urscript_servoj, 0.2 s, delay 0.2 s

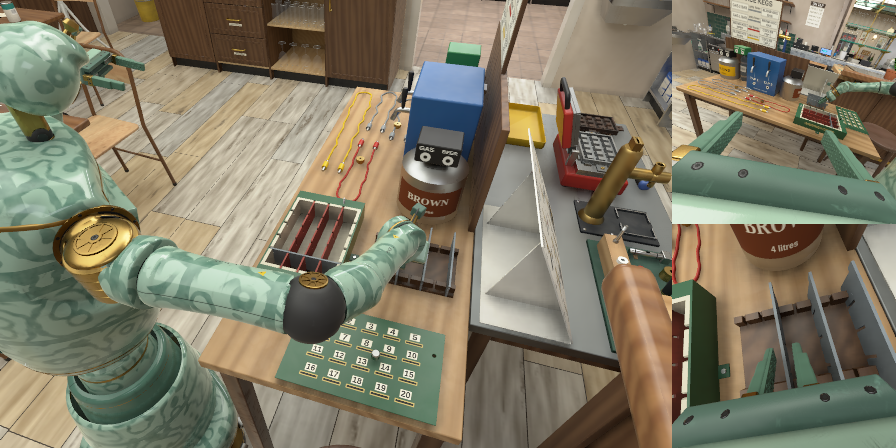R joints 108 64 -116 82 -82 41 -32, 628 -400 56, 50 29 -82, 50 -87 0, 24. L joints 12 45 58 129 -98 104 -51, 377 362 331, 66 -72 -21, -74 -67 -1, 110. Torso joints 243. Base. Camera 73 -750 769, 50 52 -69, 73 -69 0
servoj([1.8819, 1.1182, -2.0273, 1.4378, -1.4309, 0.7220, -0.5647]) # right
rq_move(200) # right
servoj([0.2135, 0.7893, 1.0095, 2.2540, -1.7181, 1.8179, -0.8976]) # left
rq_move(0) # left
set_torso([0.243])
set_base([0.000, 0.000, 0.0000])

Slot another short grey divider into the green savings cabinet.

servoj([1.8852, 1.1172, -2.0262, 1.4361, -1.4310, 0.7272, -0.5664]) # right
rq_move(255) # right
